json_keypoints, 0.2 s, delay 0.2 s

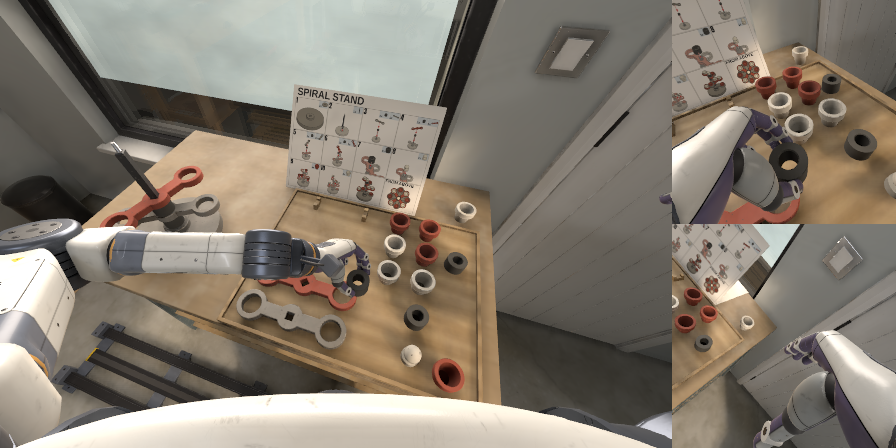R 304 -450 349, 0 0 -100, 100 0 0, 96, tips 15 -12 123, 21 106 124, 4 106 125, -13 107 122, -28 104 102. L 363 -43 97, -25 -43 -87, -87 49 0, 40, tips 15 -19 124, 24 -74 125, 6 -74 125, -10 -40 60, -21 -39 54. Base. Head 0 52. Camera 125 0 593, 62 0 -79, 0 -100 0
{"right": {"points": [304.0, -449.9, 469.1, 246.0, -449.8, 349.1, 362.0, -449.8, 349.1], "thumb": [14.9, -12.0, 123.1], "index": [21.1, 105.6, 124.2], "middle": [3.9, 106.3, 125.3], "ring": [-12.6, 106.7, 121.6], "little": [-28.1, 104.4, 102.2]}, "left": {"points": [392.5, 8.7, 201.5, 336.8, -28.5, 97.6, 389.0, -57.9, 97.4], "thumb": [14.6, -18.7, 124.3], "index": [24.0, -73.6, 125.5], "middle": [6.1, -73.7, 124.7], "ring": [-9.6, -39.8, 59.8], "little": [-21.0, -39.2, 54.2]}, "base": [0.0, 0.0, 0.000], "head": [0.000, 0.908]}

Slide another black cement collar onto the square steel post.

{"right": {"points": [304.0, -450.0, 468.9, 246.0, -450.1, 348.9, 362.0, -450.1, 348.8]}, "left": {"points": [450.3, 85.2, 260.1, 399.3, 45.9, 156.3, 437.9, 22.6, 155.9], "thumb": [17.9, -53.9, 113.2], "index": [21.7, -54.9, 121.1], "middle": [5.9, -56.2, 118.8], "ring": [-9.6, -40.3, 57.7], "little": [-21.0, -40.2, 51.9]}, "base": [0.1, 0.1, 0.000]}
